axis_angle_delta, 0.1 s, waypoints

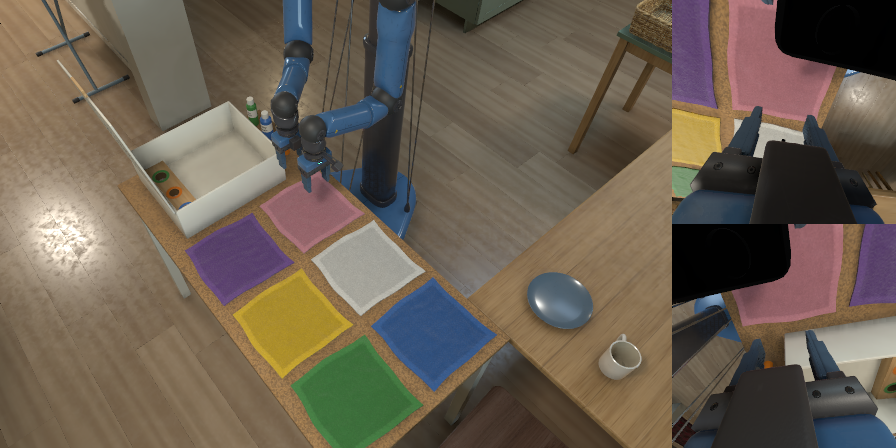R 395 112 170, 0 0 -100, 100 0 0, 60. L 396 242 170, 0 0 -100, -100 1 0, 60. Base. Camera 1016 1124 1408, -37 -47 -81, -77 64 -2

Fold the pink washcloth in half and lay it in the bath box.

right position: -0.2 -0.1 0.1; rotation: 0.86 -0.23 -0.46 0.3
left position: -0.1 -0.2 0.2; rotation: 0.78 -0.63 0.00 0.1
base: 2.1 2.4 -1.5
